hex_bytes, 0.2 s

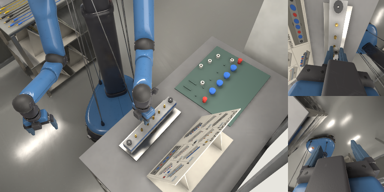R -500 1063 516, 0 100 0, -96 0 -27, 94. L -39 1057 550, 1 100 1, -69 0 72, 20. Base. Camera 1207, -3 84 54, 100 4 0

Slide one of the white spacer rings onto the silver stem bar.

800800800800800800000A017B38207FE804770D6E800800800
